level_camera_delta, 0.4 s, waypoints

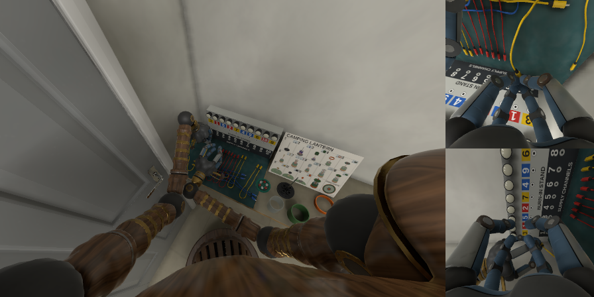R -38 730 515, 43 0 90, -65 69 31, 35, tips 0 -27 179, 28 0 178, 0 27 178, -28 0 179. L -103 790 639, 30 91 27, -83 39 -39, 3, tips 0 13 179, 11 -2 179, 1 -9 180, -6 1 179. Base. Head -10 54. Camera 945, 0 81 58, 100 0 0

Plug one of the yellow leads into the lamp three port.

R454514490509500519501t500500500i500500500m500500500r500500500 L523474463488508476497t500469477i457502462m499548458r546499459 B500500500 E500500
